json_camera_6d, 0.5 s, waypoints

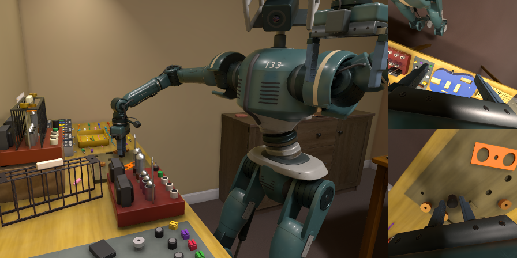R -324 99 1228, -2 97 25, -10 24 -96, 34. L 272 -96 511, -3 97 25, 56 22 -80, 110. Base. Camera 437, 2 -97 -25
{"right": {"position": [-0.324, 0.099, 1.228], "rotation": [0.995, 0.045, -0.090, -0.098, 0.244, -0.965], "gripper": 0.034}, "left": {"position": [0.272, -0.096, 0.511], "rotation": [0.830, -0.118, 0.545, 0.557, 0.221, -0.801], "gripper": 0.110}, "base": [0.000, 0.000, 0.000]}

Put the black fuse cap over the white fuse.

{"right": {"position": [-0.324, 0.100, 1.228], "rotation": [0.995, 0.045, -0.089, -0.097, 0.244, -0.965], "gripper": 0.000}, "left": {"position": [0.272, -0.096, 0.511], "rotation": [0.830, -0.118, 0.545, 0.557, 0.221, -0.801], "gripper": 0.110}, "base": [0.000, 0.000, 0.000]}
